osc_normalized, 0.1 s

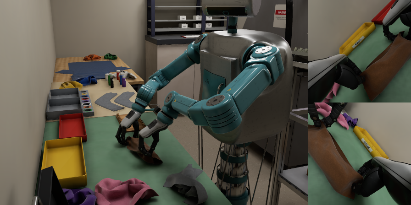R 472 -95 15, -2 -1 -100, 94 34 -2, 29, tips 16 29 122, 21 70 125, 4 75 124. L 434 99 49, -3 0 -100, -100 -1 3, 0, tips 16 -44 122, 17 -58 125, 4 -52 123. Base. Camera 712 1114 589, -27 -91 -31, -96 28 0

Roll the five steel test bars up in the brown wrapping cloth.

[-0.006, -0.002, 0.001, 0.007, 0.000, -0.018, 0.65, 0.000, 0.000, 0.000, 0.000, 0.000, 0.000, 0.000, -0.010, 0.001, 0.000, 0.000, 0.000, 0.000, 0.000, 0.000, 1.00, 0.000, 0.000, 0.000, 0.000, 0.000, 0.000, 0.000, 0.000, 0.000, 0.000, 0.000, 0.000]
